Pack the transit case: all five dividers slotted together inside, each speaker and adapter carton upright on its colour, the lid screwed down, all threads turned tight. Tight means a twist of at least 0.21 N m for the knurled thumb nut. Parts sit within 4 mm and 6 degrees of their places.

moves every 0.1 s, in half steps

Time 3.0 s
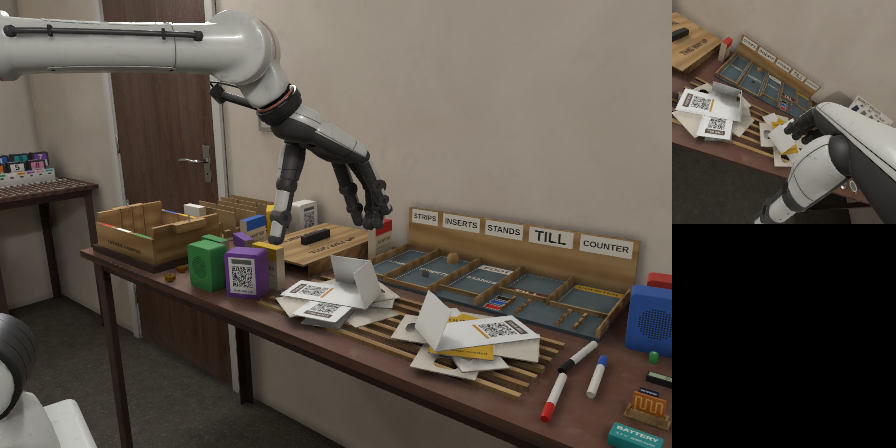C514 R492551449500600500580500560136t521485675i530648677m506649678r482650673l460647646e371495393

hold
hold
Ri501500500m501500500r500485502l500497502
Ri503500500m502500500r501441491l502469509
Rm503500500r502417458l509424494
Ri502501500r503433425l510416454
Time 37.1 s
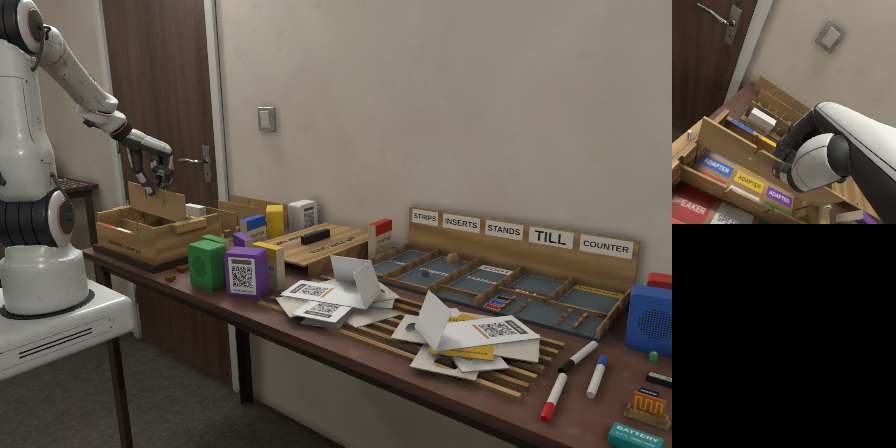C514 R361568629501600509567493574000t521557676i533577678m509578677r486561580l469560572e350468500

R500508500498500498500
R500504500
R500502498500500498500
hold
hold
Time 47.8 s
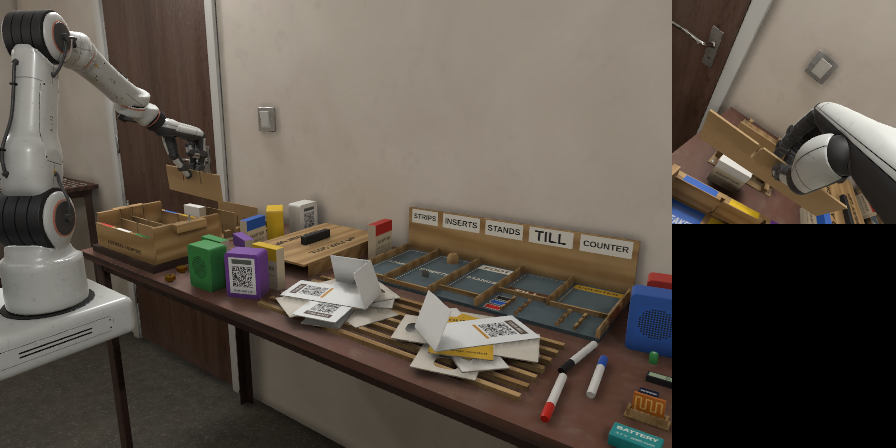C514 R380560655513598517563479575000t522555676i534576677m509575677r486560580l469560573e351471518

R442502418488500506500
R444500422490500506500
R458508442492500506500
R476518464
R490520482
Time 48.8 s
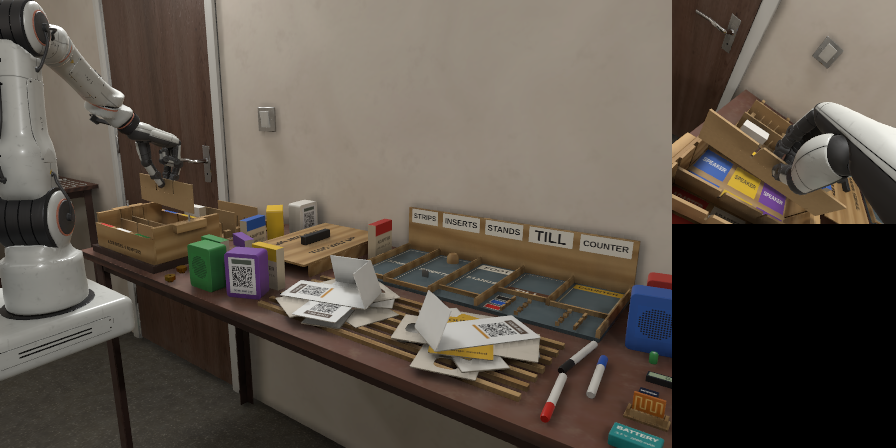C514 R366563637508599510564487576000t522555676i534576677m509575677r485561579l469560573e350469505

R502506498502496502500
R504510496504494504500
R504510496504494504500
R504506498
R502508496
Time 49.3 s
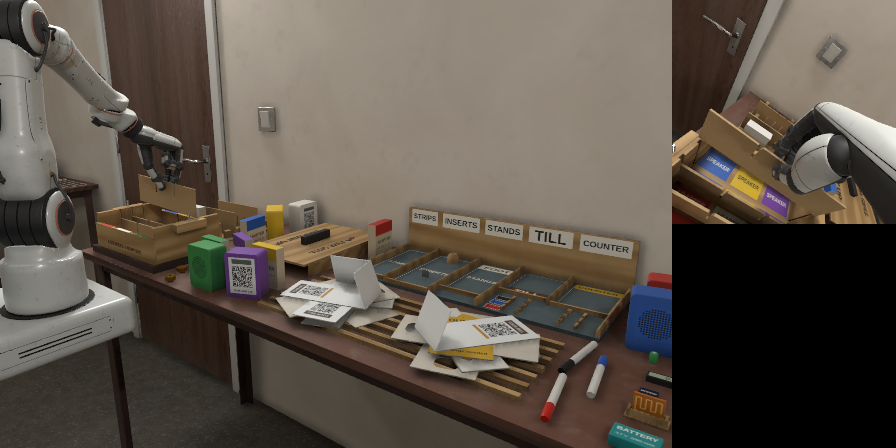C514 R367566637505599512561487578000t522555676i534576677m509575677r485561579l469560573e350469504

R502506496
R502504496
R504502496
R504502496
R502504496
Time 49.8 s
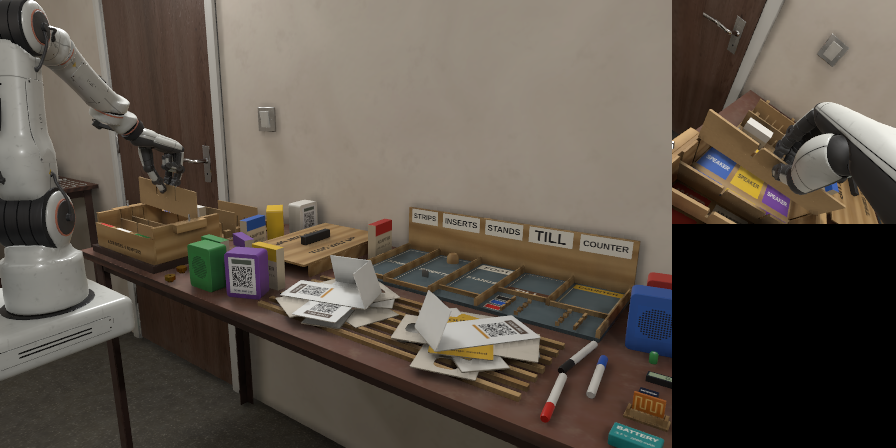C514 R367567637505599512561487578000t521555676i534576677m509575678r485561579l469560573e350469504

R500508498
R500510500498500498500
R498508500
R498506500498500498500
R498506500
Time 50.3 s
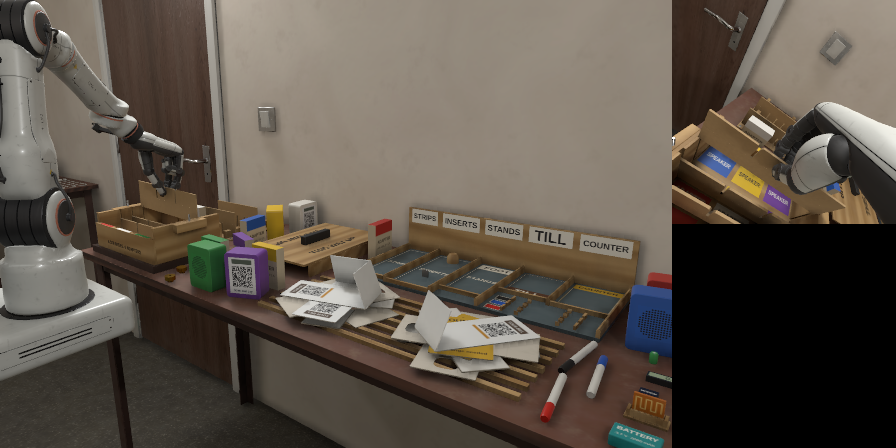C514 R367570637507599511561487579000t521555676i534576677m509575678r485561579l469560573e350469506

R498502500500500498500
R500500498
hold
hold
R500516500498500498500
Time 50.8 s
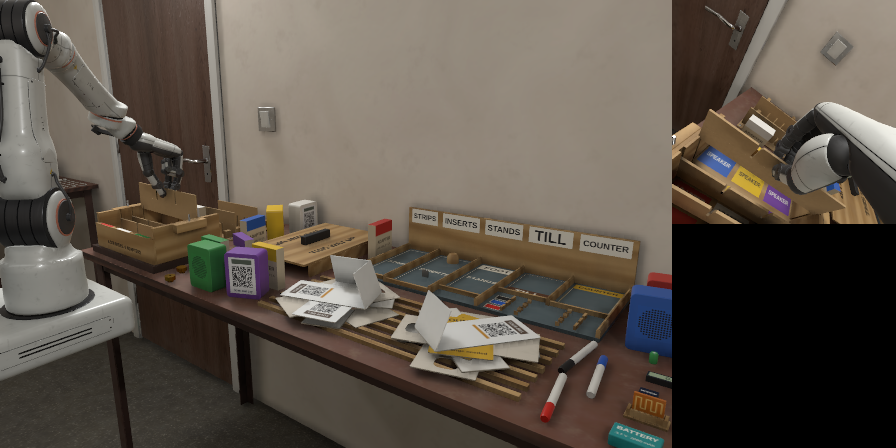C514 R367571637507599511560487579000t521555676i534576677m509575678r485561579l469560573e350469506

R500534500496500498500
R500548500
R500552498
R500556496
R500556498
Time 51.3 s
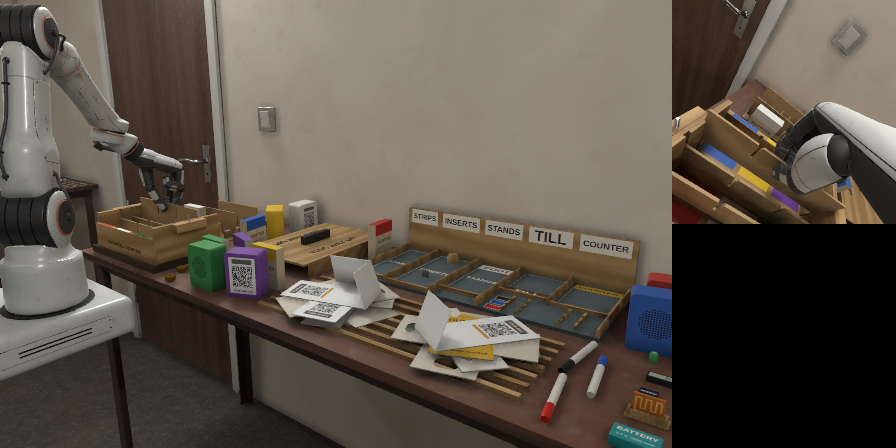C514 R366584638508599509560488579000t521555676i534576677m509575678r485561579l469560573e350470514

R502554498
R502548496
R500536496
R500522498
hold
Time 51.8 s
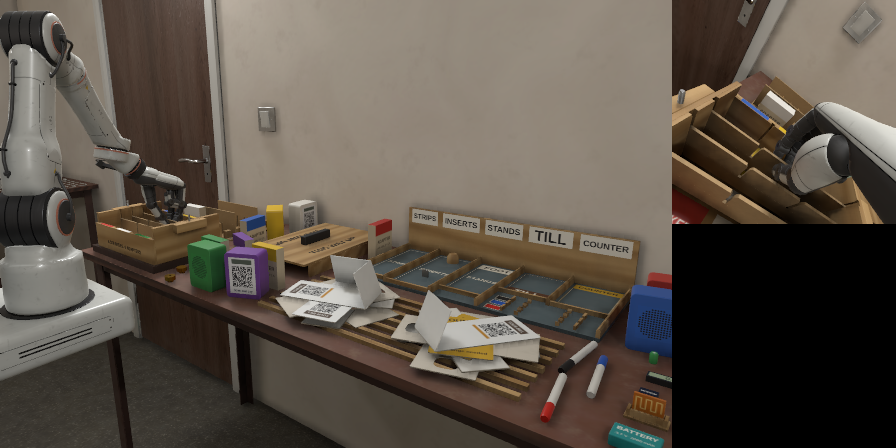C514 R366596638508599509560488579000t521555676i534576677m509575678r485561579l469560573e349472521

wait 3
Rt500510497i499496499m500496498
Rt501500500i500499500m500499500
Rt500499500i500501500m500501500
R502496498t500499500i500502500m500502500
R500486498t500499500i500502500m500502500
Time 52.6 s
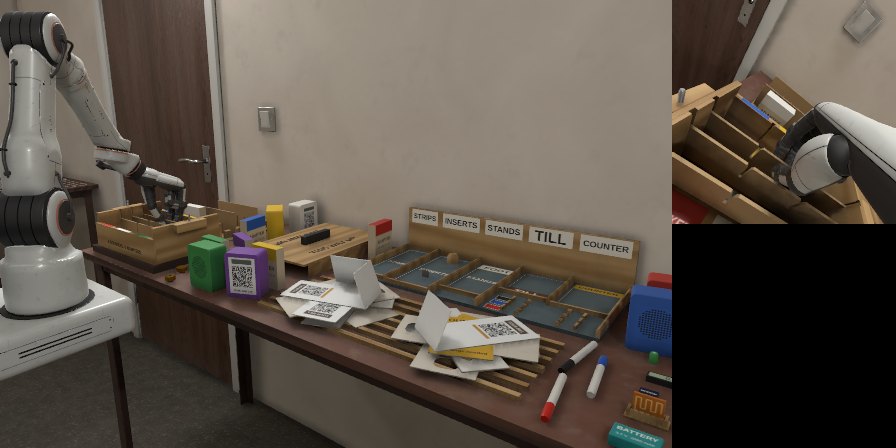C514 R366595638508599509560488579003t522553677i534578678m509577678r485561579l469560573e349472521

R500476498t500498500i500503500m500503500
R500468498t500496500i500504500m500506500r500498505l501497503
R502470498t500497500i500504500l500498504
R502478498r501496506l501497507
Ri500502500r500499508l501499505
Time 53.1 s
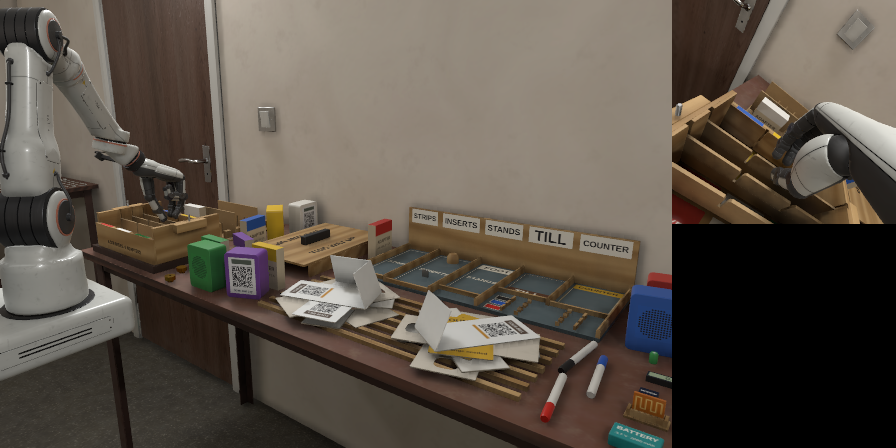C514 R366589638508599509560488579012t521549677i534583678m509583678r486557586l469556579e349471517

Rm500501500r500499506
Rr500501505l501500502
R502496498t500498500i500502500m500502500r500500503l501500502
R508482502r500500503l500500502
R518468510t500499500l500500502
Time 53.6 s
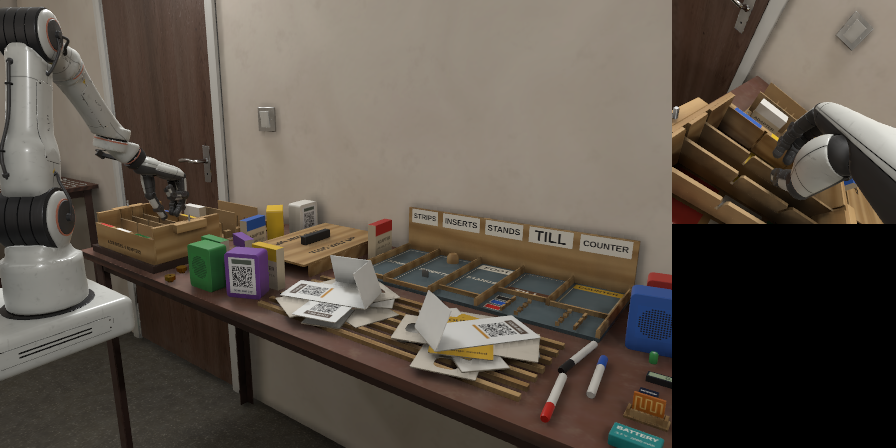C514 R368587638508599509560488579016t521548677i534585678m509585678r486557593l469556583e350471516

R542472528500502500500
R568488544l501499501
R584496556498502502500l501499501
R588496558
R590496558500504502500
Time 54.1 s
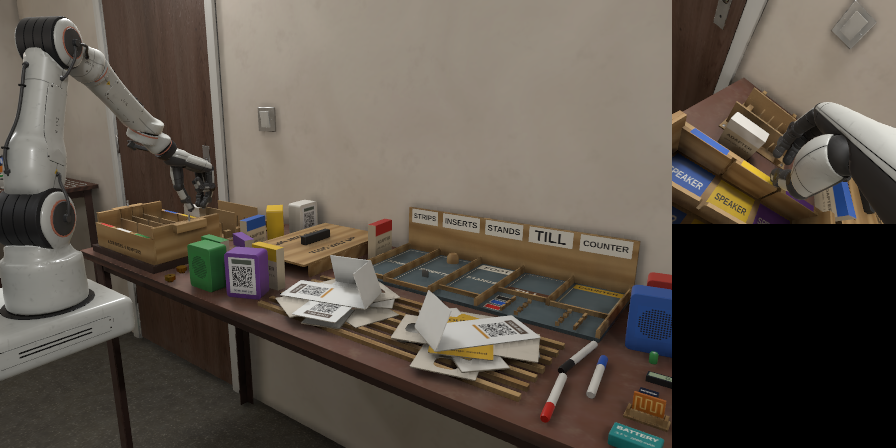C514 R387584652507600506562491578016t521548677i534585678m509585678r486557594l470555584e354474526

R586498556
R582496554502504500500
R576498548
R552508532
R530518518
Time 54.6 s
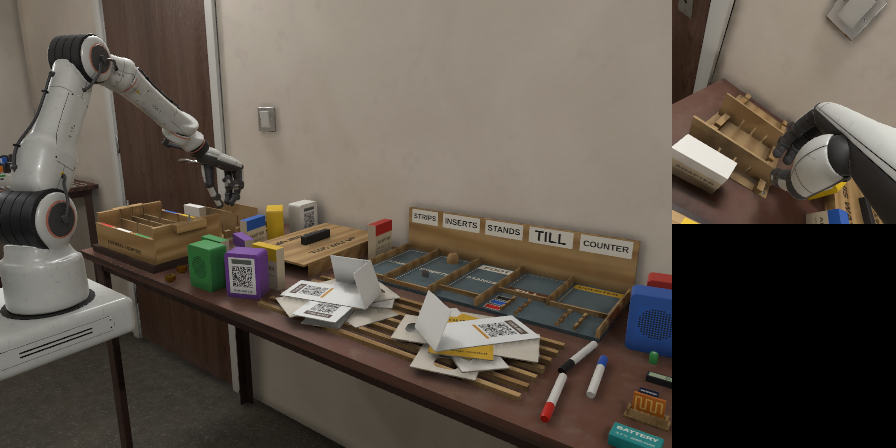C514 R405586665506600506564492577016t521548677i534585678m509585678r486557594l470555584e361481540

R512512504
R504502500502500500500
hold
R500498498
R500500498
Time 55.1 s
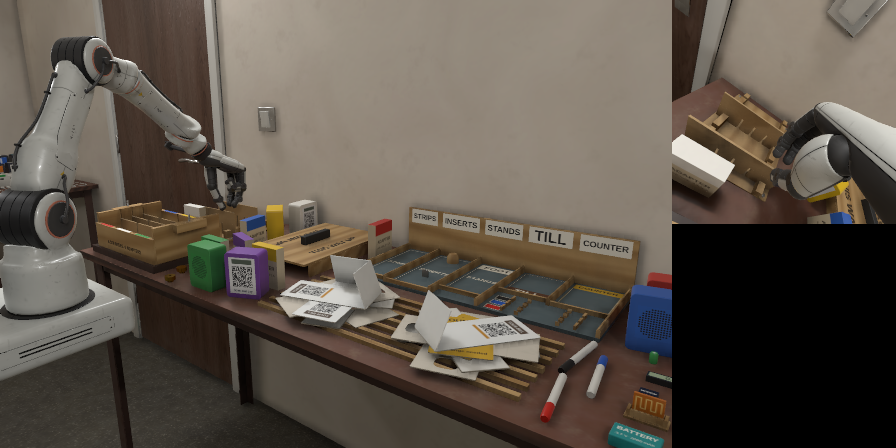C514 R406587665506600506564491577016t521548677i534585678m509585678r486557594l470555584e362482541

R500512498
R500526496
R500530496
R500524498
R500514498
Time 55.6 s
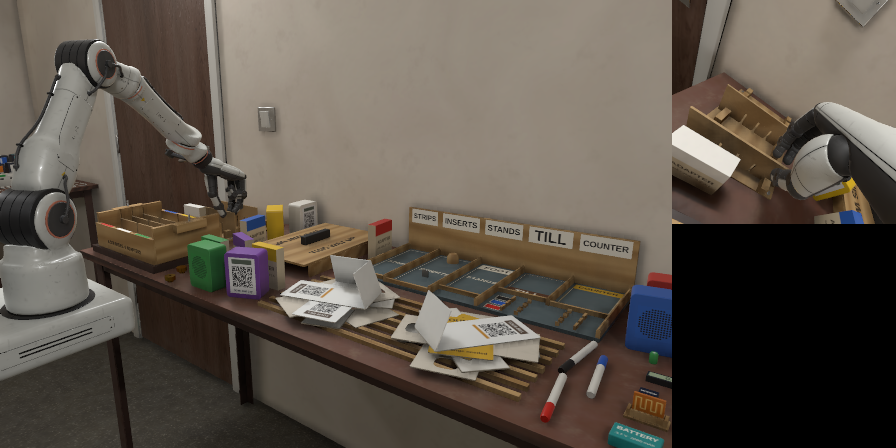C514 R406594665506600506564491577016t521548677i534585678m509585678r486557594l470555584e363484543

hold
hold
hold
R500500496t500505500i500496500m500495500
hold
Rt500505500i500496500m500495500
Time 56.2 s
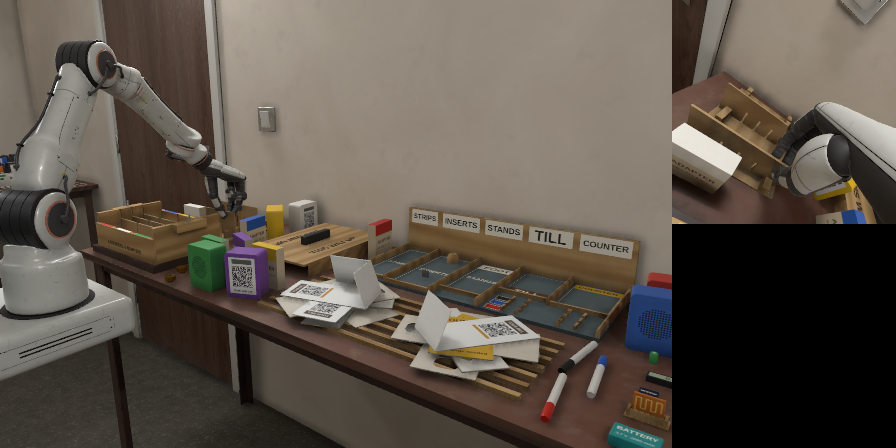C514 R406595665506600507564491577008t522552677i534582678m509581678r486557594l470555584e363484544

R500498498t500505500i500496500m500495500
Rt500505500i500496500m500495500
Rt500505500i500496500m500495500
Rt500500499i500496500m500500499
Rt500503499i499500500m500498499
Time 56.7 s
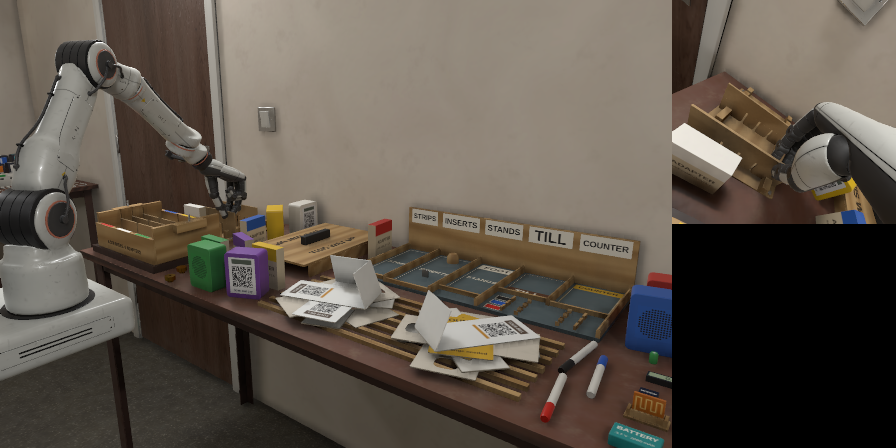C514 R406595665506600507564491577002t522554677i534577678m509577678r486557594l470555584e363484544

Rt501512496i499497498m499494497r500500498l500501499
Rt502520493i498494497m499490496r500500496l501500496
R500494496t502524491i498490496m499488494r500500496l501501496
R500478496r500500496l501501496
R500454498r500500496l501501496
